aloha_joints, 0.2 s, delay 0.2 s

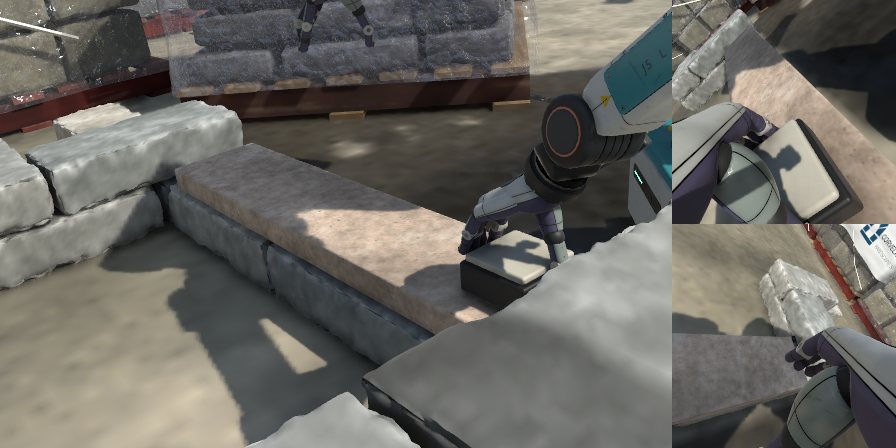R joints 55 54 -58 114 -161 64 -118, 589 -207 373, 0 0 -100, 100 0 0, 93, tips 15 -10 122, 21 103 119, 4 105 123, -13 105 119, -28 101 98. L joints 8 56 -47 102 13 -11 14, 321 225 179, 0 -1 -100, -70 72 -1, 93, tips 15 9 122, 21 -103 119, 4 -100 123, -12 -103 120, -28 -98 100. Torso joints 18. Camera 370 986 607, 19 -88 -42, -98 -15 -13
[0.144, 0.983, -0.813, 1.781, 0.225, -0.195, 0.252, 1.00, 0.015, 0.009, 0.122, 0.021, -0.103, 0.119, 0.004, -0.100, 0.123, -0.012, -0.103, 0.120, -0.028, -0.098, 0.100, 0.966, 0.934, -1.011, 1.996, -2.805, 1.112, -2.061, 1.00, 0.015, -0.010, 0.122, 0.021, 0.103, 0.119, 0.004, 0.105, 0.123, -0.013, 0.105, 0.119, -0.028, 0.101, 0.098, 0.018]

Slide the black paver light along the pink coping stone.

[0.148, 0.978, -0.816, 1.776, 0.225, -0.196, 0.251, 0.87, 0.016, -0.033, 0.121, 0.021, -0.079, 0.124, 0.005, -0.085, 0.123, -0.011, -0.101, 0.120, -0.028, -0.099, 0.099, 0.966, 0.934, -1.011, 1.996, -2.806, 1.112, -2.061, 1.00, 0.015, -0.010, 0.122, 0.021, 0.103, 0.119, 0.004, 0.105, 0.123, -0.013, 0.105, 0.119, -0.028, 0.101, 0.098, 0.018]
